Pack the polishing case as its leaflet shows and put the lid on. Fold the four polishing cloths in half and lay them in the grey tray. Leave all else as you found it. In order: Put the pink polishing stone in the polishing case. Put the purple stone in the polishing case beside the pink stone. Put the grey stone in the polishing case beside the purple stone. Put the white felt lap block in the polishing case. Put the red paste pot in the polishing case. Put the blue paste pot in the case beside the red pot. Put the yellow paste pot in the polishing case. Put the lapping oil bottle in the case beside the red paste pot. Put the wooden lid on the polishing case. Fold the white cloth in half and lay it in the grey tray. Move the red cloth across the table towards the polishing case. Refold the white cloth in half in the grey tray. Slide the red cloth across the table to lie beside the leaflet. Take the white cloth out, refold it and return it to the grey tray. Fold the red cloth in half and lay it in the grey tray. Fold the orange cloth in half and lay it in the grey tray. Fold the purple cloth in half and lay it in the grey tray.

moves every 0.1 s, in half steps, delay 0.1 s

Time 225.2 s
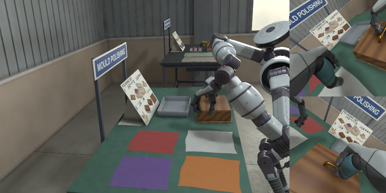C518 R599653687498600497401499514007t521546653i529572655m505573655e634581800 L574649621500600500582500443043t521474653i530411655m505411654e664674568

R500502500
R500502500
R500504500
R500506500
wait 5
Rt504517494i500489496m501493497
R500504500t499500500i500499500m500499500
R500502500t500499500i500501500m500501500
hold
Rt500500499i500501500m500501500
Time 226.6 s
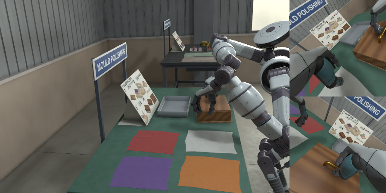C518 R599653687498600497401499513010t521543653i529574655m505574655e634582801 L574650621500600500582500443043t521474653i530411655m505411654e664674568

Rm500501500
Rt500495500i500505500m500505500
R500498500t501490500i500509499m500508499
Rt501488500i500510499m500510499
Rt501489500i500510500m500510500
Rt500491500i500508500m500509500
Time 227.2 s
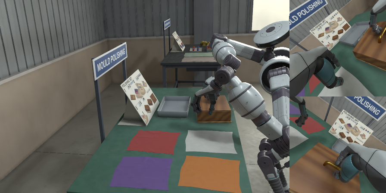C518 R599653687498600497401499513028t521535653i529583654m505583654e634582800 L574649621500600500582500443043t521474653i530411655m505411654e664674568

Rm500505500
Rm500501500
R500494500t500498500m500501500
R500484500t500496500i501504500m500503500
R500470500
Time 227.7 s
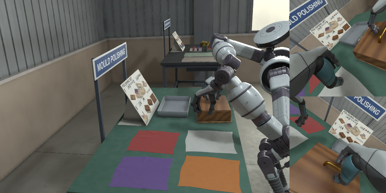C518 R599653687498600497401499513044t521526653i529590654m505591654e634582800 L574649621500600500582500443043t521474653i530411655m505411654e664674568

R500458500
R501448508i500501500e515472510
R501440523500502500500e521468522
R500450549500504500500e526476543
R501474576500508500500e530490565
